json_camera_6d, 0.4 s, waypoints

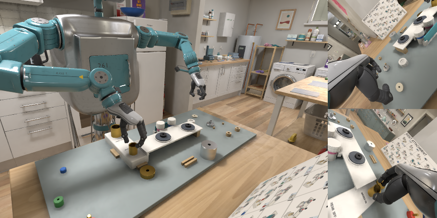R -105 108 604, -2 93 36, 91 17 -38, 33, tips 15 23 125, 24 71 126, 6 70 126. L 177 -54 961, -4 93 38, -50 -35 79, 26, tips 16 -19 106, 16 -75 108, 6 -44 74. Base. Camera 436, 5 -92 -39
{"right": {"position": [-0.105, 0.108, 0.604], "rotation": [0.417, -0.316, 0.852, 0.909, 0.167, -0.382], "gripper": 0.033, "thumb": [0.015, 0.023, 0.125], "index": [0.024, 0.071, 0.126], "middle": [0.006, 0.070, 0.126]}, "left": {"position": [0.177, -0.054, 0.961], "rotation": [-0.864, 0.154, -0.480, -0.502, -0.346, 0.792], "gripper": 0.026, "thumb": [0.016, -0.019, 0.106], "index": [0.016, -0.075, 0.108], "middle": [0.006, -0.044, 0.074]}, "base": [0.000, 0.000, 0.000]}

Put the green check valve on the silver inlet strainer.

{"right": {"position": [-0.108, 0.100, 0.597], "rotation": [0.417, -0.316, 0.853, 0.909, 0.167, -0.382], "gripper": 0.033, "thumb": [0.016, 0.022, 0.125], "index": [0.024, 0.071, 0.126], "middle": [0.006, 0.071, 0.126]}, "left": {"position": [0.177, -0.054, 0.961], "rotation": [-0.864, 0.154, -0.480, -0.502, -0.347, 0.792], "gripper": 0.026, "thumb": [0.016, -0.019, 0.106], "index": [0.016, -0.075, 0.108], "middle": [0.006, -0.044, 0.073]}, "base": [0.000, 0.000, 0.000]}
